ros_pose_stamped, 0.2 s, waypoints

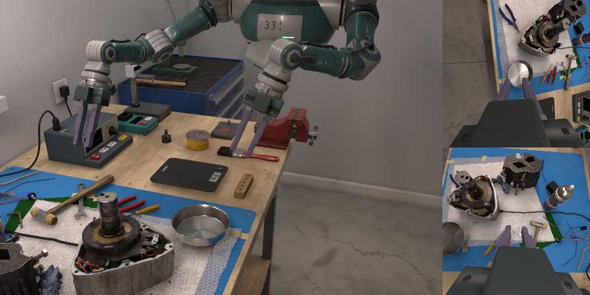R 497 -409 235, 50 -3 -87, -5 -100 0, 23. L 466 -8 264, 26 -33 -91, 0 -94 34, 26. Camera 1291 207 678, -86 -27 -44, -31 95 1
right_pose: {position: {x: 0.4968, y: -0.4088, z: 0.2345}, orientation: {x: 0.966, y: -0.024, z: 0.258, w: 0.007}}
right_gripper: {position: 0.0232}
left_pose: {position: {x: 0.4659, y: -0.0075, z: 0.2640}, orientation: {x: 0.976, y: 0.023, z: 0.129, w: 0.172}}
left_gripper: {position: 0.0261}

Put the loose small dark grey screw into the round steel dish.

right_pose: {position: {x: 0.4968, y: -0.4089, z: 0.2109}, orientation: {x: 0.966, y: -0.025, z: 0.258, w: 0.007}}
left_pose: {position: {x: 0.4658, y: -0.0076, z: 0.2403}, orientation: {x: 0.976, y: 0.023, z: 0.129, w: 0.172}}
